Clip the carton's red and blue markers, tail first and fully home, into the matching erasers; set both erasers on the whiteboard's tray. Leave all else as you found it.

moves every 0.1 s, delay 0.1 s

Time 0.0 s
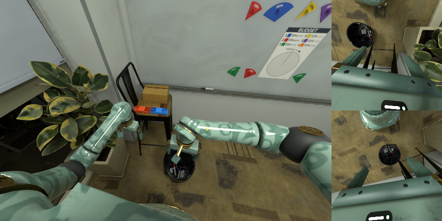C545 R521634305500600500404500527110e588565283 L451647340501600499404501527110e418608278 E515545

hold
B501498501
B503493505
B505487511
R502500500 B508480516
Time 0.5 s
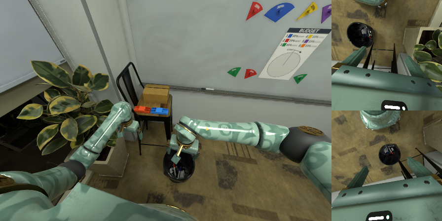C545 R521634305501600500404501527110e588565283 L452647340501600499404501527110e419608278 E515545

B511473520
B513467525
B516462530
L501499499 B519456534
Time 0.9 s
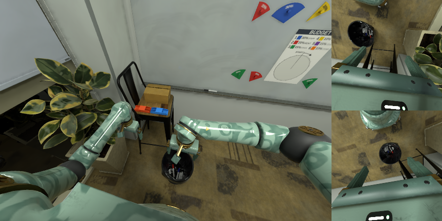C545 R521634306500600500404500527110e588565283 L451647340501600499404501527110e418608278 E515545

B521451538
B523447542
B524444545
B526440547
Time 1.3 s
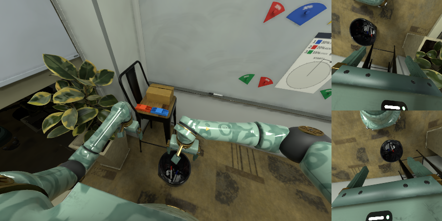C545 R521634306500600500404500527110e585565281 L451646340501600499404501527110e416608279 E515545

B527437549
B528435550
B529434552
B530434552
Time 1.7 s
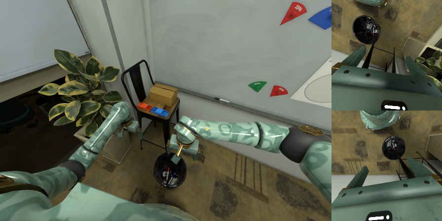C545 R521634306500600500404500527110e587565283 L451646340501600499404501527110e418608278 E515545

B530434552
B529434552
B528436551
B527438549
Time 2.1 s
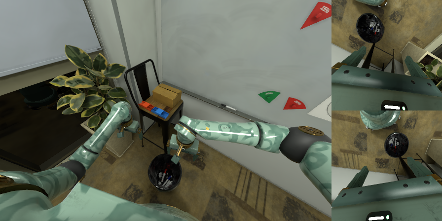C545 R521634306500600500404500527110e587565283 L451646340501600499404501527110e418608278 E515545

B526441546
B524444544
B522448541
B520452537
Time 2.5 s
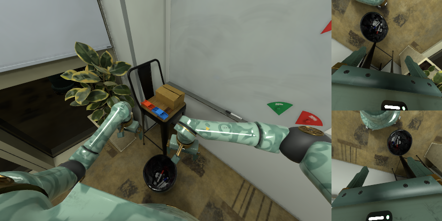C545 R520634305500600500404500527110e585565281 L451647339500600499404501527110e415608278 E515545

B518457533
B516462529
B514468525
B511474520
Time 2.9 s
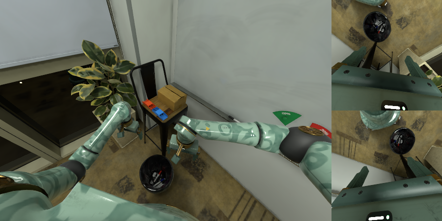C545 R520634305500600500404500527110e587565283 L451646340500600499404501527110e418608278 E515545

B507481515
B504488510
B502494504
B502497503
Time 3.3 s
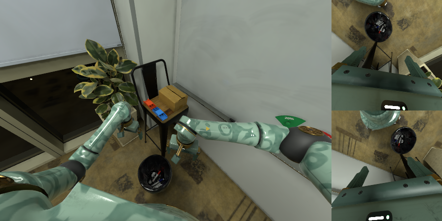C545 R520634305500600500404500527110e587565283 L451646340500600499404501527110e417608278 E515545

B504496507
B507491513
B510487519
B513483525
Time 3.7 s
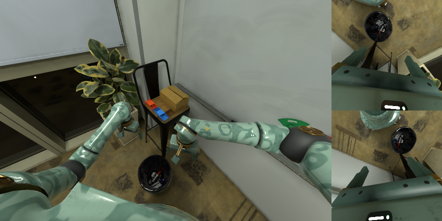C545 R521634305501600500404501527110e588565282 L452647340501600499404501527110e418608278 E515545

B516479531
B519476536
B521473541
B524470545
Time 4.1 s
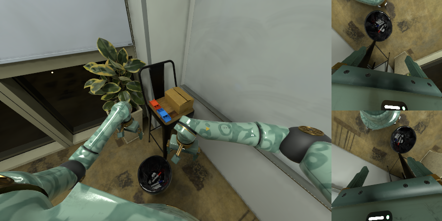C545 R521634306500600500404500527110e587565281 L451647340501600499404501527110e417608278 E515545

B526468549
B528466552
B529464555
B530463557
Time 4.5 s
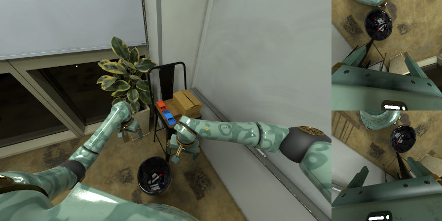C545 R521634305500600500404500527110e587565280 L451647340501600499404501527110e417608278 E515545

B532462559
B532461559
B532461559
B532462559
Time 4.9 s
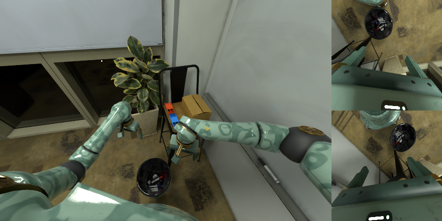C545 R521634305500600500404500527110e586565280 L451647339501600499404501527110e417608278 E515545

B531463558
B529464556
B528465553
B527467550
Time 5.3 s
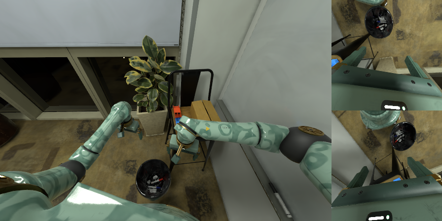C545 R521634305500600500404500527110e587565280 L451647340501600499404501527110e417608278 E515545

B525469547
B523471543
B520475538
B517478533
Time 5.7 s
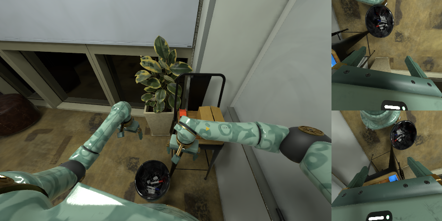C545 R520634305500600500404500527110e587565283 L451647339500600499404501527110e418608277 E515545

B514482528
B511485522
B508489516
B505493510
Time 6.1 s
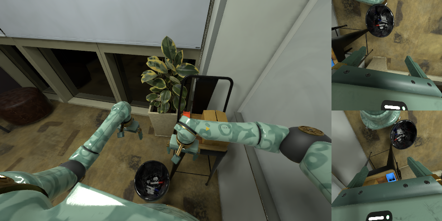C545 R521634305500600500404500527110e587565283 L451647339501600499404501527110e418608277 E515545

hold
hold
hold
R514497514499519503500 L517499506500520500500
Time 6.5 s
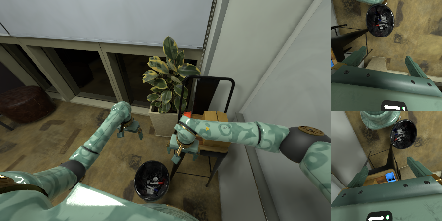C545 R521634305500600500404500527110e588565283 L451647340501600499404501527110e418608278 E515545

R529495529498539506500 L535499513500540500500
R536494535498546507500 L544498516500547500500e527495524
R535494534498546507500 L543498515500548500500e528494523
R533493534500546507500 L541497514501548500500e527492522
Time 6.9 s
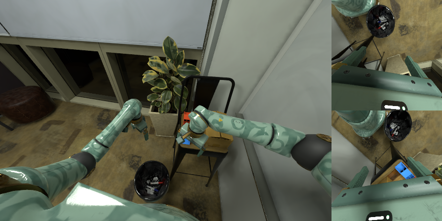C545 R534631319490600500438494578110e597569277 L468646345500600499439501579110e428605287 E515545

R533494535502546507500 L540497514501548500500e527490522
R534494535503546507500 L541498515500547500500
R535494535503546507500 L542498515500547500486
R534493535504546506500e505511490 L542498515501548499500
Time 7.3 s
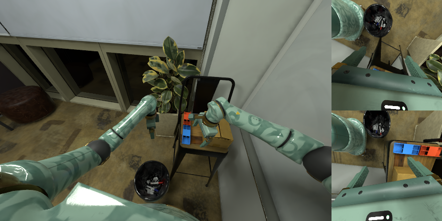C545 R549629334484598512503489599110e603572271 L486646352499600499506501600096e440600297 E515545

R533494534506546504500e503507494 L541498515501548499486
R533494534507546503500e503497500 L541498515500548499500
R533493535507546502485e502486506 L539498514500544500500
R531493533507543501500e499482510 L524498508501528499500
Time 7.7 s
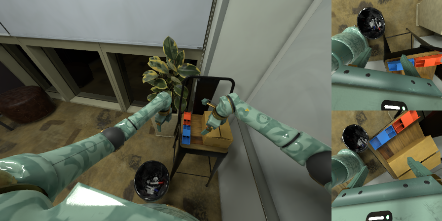C545 R564627349493596529567483573105e604571271 L503645358499600499569501573082e455591305 E515545

R528494530507538500460e496481513 L508498502501510499500
R523494526506533499468e492479515
R521494523505530498466e488479516
R521495522504529497500e483482516 L500500500
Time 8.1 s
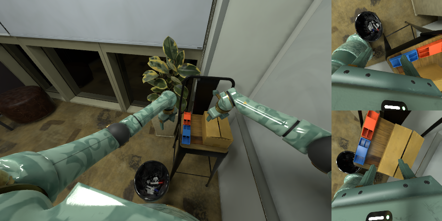C545 R575624361511593536593478528034e601563277 L505645359500600500575500566082e456590306 E515545

R521496521504528497466e479484518
R520495521504528498500e474485518
R519494520504526498500e470489517
R511496511503517498500
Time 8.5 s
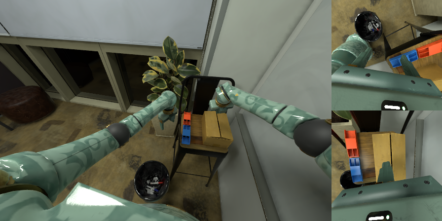C545 R584623370528590533596475487000e590557284 L505645359500600500575500566082e456590306 E515545

R503498503
hold
hold
hold
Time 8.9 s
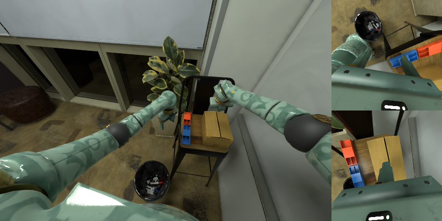C545 R585622371531590532595474481000e588557285 L505645359500600500575500566082e456590306 E515545

hold
R500500500
hold
hold
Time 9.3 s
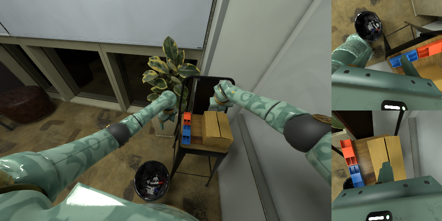C545 R585622371531590532595474481000e588557285 L505645359500600500575500566082e456590306 E515545

Re503501500 L500499500e500504501
R500498499 Le499507501
Re506503500 Le499509502
Re505503501 Le499509502
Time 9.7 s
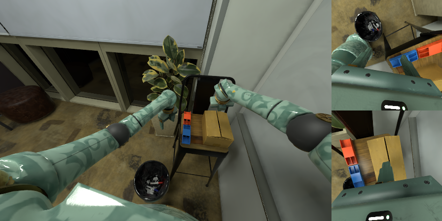C545 R585620370531590532595474481000e589555285 L505642359500600500575500566082e456590305 E515545

Re505504501 Le498510502
Re506505501 Le498512503
Re507505501 Le499513503
Re507506501 L500499499e499514504
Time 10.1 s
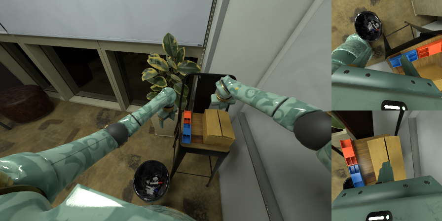C545 R585615369531590532595474481000e591552284 L505637357500600500575500566082e455590305 E515545

Re507506502 L500498499e499515504
Re508507502 Le499516505
Re508507502 Le499517506
Re508507502 Le499517507
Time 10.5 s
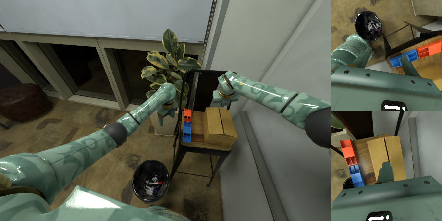C545 R584607367531590532595474481000e594548283 L504629355500600500575500566082e453589306 E515545

Re508508502 Le499517508
R500498500e508508502 Le499516509
Re507509502 Le497515511
Re507508503 L500499500e495513513
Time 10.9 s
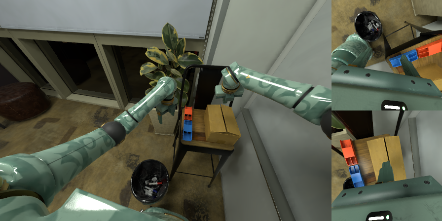C545 R583598364531590532595474481000e597542281 L503620353500600500575500566082e452587307 E515545

Re507508503 Le494511515
Re507509503 Le492508516
R500499499e507509502 Le491506517
Re506509503 Le490504518
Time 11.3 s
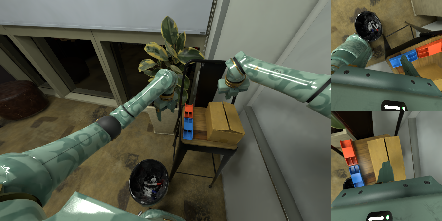C545 R582589361531590532595474481000e598537279 L503612350500600500575500566082e449583308 E515545

Re506508503 Le490503518
Re506508503 L500499500e490502518
Re505509503 Le491501518
Re505509503 L501499499e491501517
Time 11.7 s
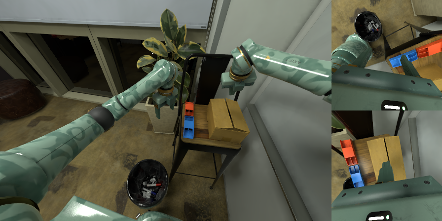C545 R581579357531590532595474481000e600531277 L501601345500600500575500566082e442573314 E515545

Re505509503 Le492501516
R500500499e505509503 Le493502515
Re505509503 Le494502514
Re504509504 Le494501514
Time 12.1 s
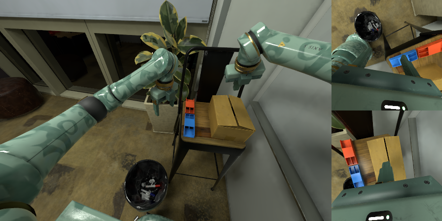C545 R580570353531590532595474481000e601525274 L501592342500600500575500566082e439565315 E515545

Re504510504 L500500499e494501513
Re503509504 Le495502512
Re503508503 Le496502511
Re503508503 Le497502510
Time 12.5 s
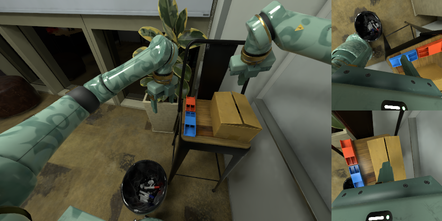C545 R579560348531590532595474481000e602520271 L499582336500600500575500566082e435556317 E515545

R500500499e502507503 Le497501508
Re502505502 Le498501507
R500500499e501505502 L500500499e498501506
Re501505502 L500501499e498502505
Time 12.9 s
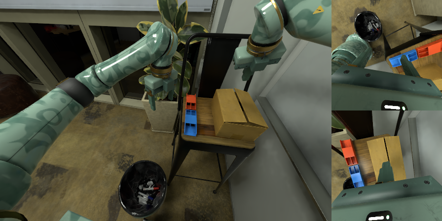C545 R578553345531590532595474481000e602516269 L498576333500600500575500566082e434549317 E515545

R500500500 Le500502504
hold
Re500503501 Le499501502
R500501500
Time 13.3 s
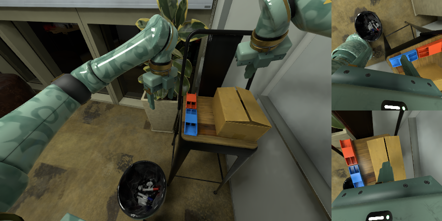C545 R578551344531590532595474481000e601514268 L498573332500600500575500566082e433547317 E515545

R500502500 L500501500
hold
hold
hold
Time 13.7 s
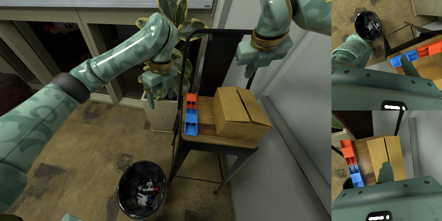C545 R578551343531590532595474481000e601514268 L498573332500600500575500566082e433547317 E515545

R500500500
hold
E488499
E462498
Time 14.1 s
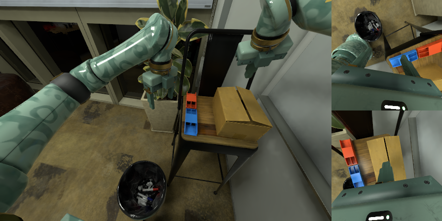C545 R577551344530590532595474482000e601514268 L497573332500600500574500567082e432547316 E515545

E429496
E401495
E390494
E398494
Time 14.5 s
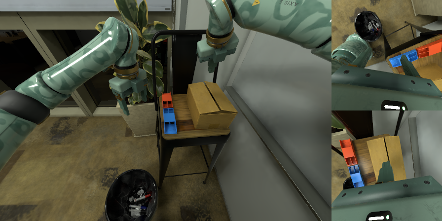C544 R532551363517590541595474516000e581515300 L461573324500600500546500589082e406547287 E494544

E426496
hold
hold
hold
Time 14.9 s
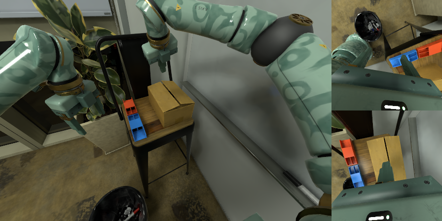C543 R497551366506590544588474540000e561515318 L439574310500600500523500597082e395548261 E480543

hold
hold
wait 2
R502516500495502496500 L520501508501495491486e506505505
R504532501489504491500 L540502518502489483472e513511510
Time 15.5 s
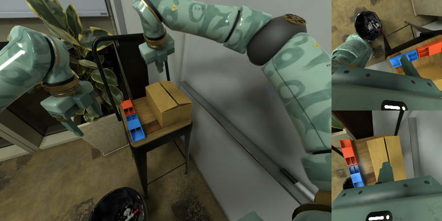C543 R497554366509591541588473540000e559516319 L442574311505600500519499598080e395548262 E480543

R505539503487505489500 L548503524503487480500e519519513
R504537502487505490500 L547502524503486479486e522527512
R504536501487505490500 L548501522503486479500e525531510
R504534501488505490500 L548501523503486479487
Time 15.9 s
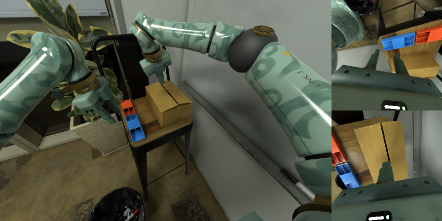C543 R499570367526594521586468539000e547521319 L462575321533594507498493600040e405557267 E479543

R503521501493503494500 L547501524503486478500
L547501524503486478486
L547500523503486479500
L547500524503486479486e535532501
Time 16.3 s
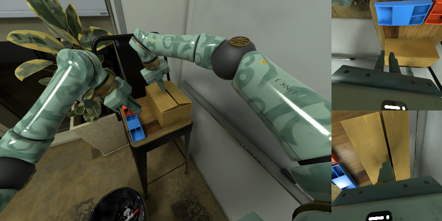C543 R499576367531594514585466539000e542524319 L482575332558579519476494597013e417570269 E480543

L545500524503486479500e537532498
L542502522503487481500
L531508515503492488500
L519514508
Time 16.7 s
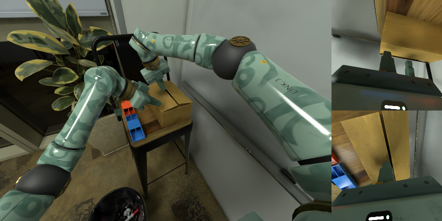C543 R499576367531594514585466539000e542524319 L499577340571562532459500591000e431581268 E479543

L508513504501499499500
L503508501
L501503499
L500501499
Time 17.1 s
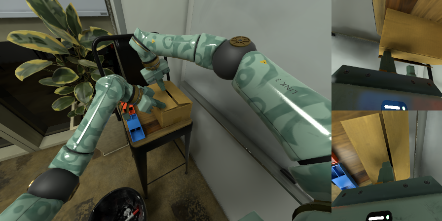C543 R499576367531594514585466539000e542524319 L501581342572561533459499591000e433583267 E480543

hold
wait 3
L500500499
L500501499
hold
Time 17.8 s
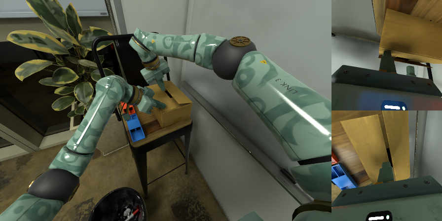C543 R499576367531594515585466539000e542524319 L501581341572561533458499591000e433583267 E479543

hold
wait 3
R503512501
R507523503
R510517504 L501502500
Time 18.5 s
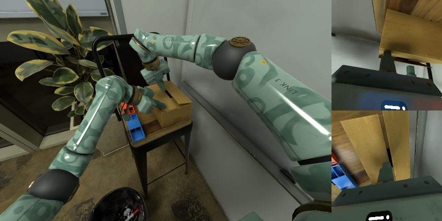C543 R500578368531594515585466539000e543525319 L501581342572561533458499591000e433583267 E479543

R512503505500500499500
R513489505502500496500
R514481506503500493500 L500501500
R520478510504500491500
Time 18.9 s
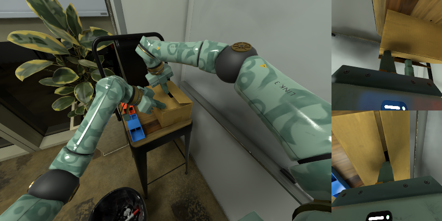C543 R504580370533593515585463539000e545526320 L501581341572561533458499591000e433583267 E479543

R526479512505500490500
R530483513504500493500
R530489513502500496500
R531496514
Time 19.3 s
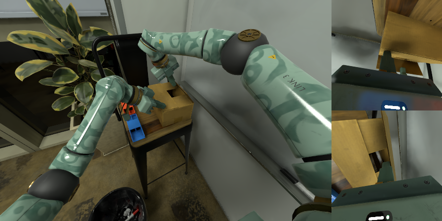C543 R515572374544587521579451536000e548520319 L501581342572561533458499591000e433583267 E479543

R530503514
R528511513
R524516511
R514512506
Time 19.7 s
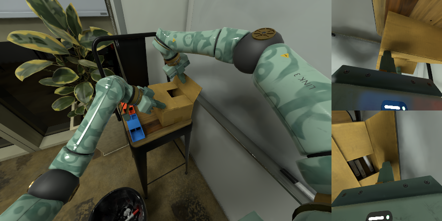C543 R529574381546587521579450536000e557522321 L501581342572561533458499591000e433583267 E479543

R503503501500500501500
R489490494497500507500
R479480490494500513500
R474476488493500515500
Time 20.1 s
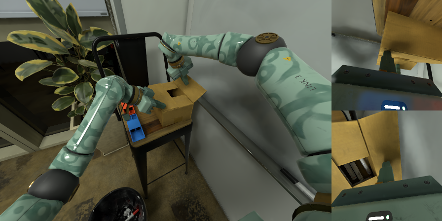C543 R528574380540590518582456538000e558521320 L501581341572561533458499591000e433583267 E480543

R475478488493500514500
R485486492496500509500
R495494497 L500502500
R500499499500500501500
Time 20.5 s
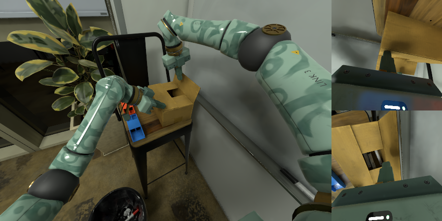C543 R520566377524596511588473540000e557519320 L501581342572561533458499591000e433583267 E480543

hold
hold
L489499497
L477498497500501499500
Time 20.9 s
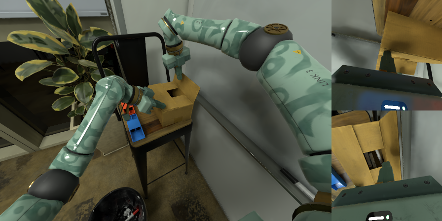C543 R520566377524596511588474540000e558519320 L500581341572561533459499591000e431583266 E480543

L470506505500503497500
R498502499499500502500 L471516516501504496500
R491517494495501510500 L478524525502503495500
R483531489491503519500 L487528529502501494500
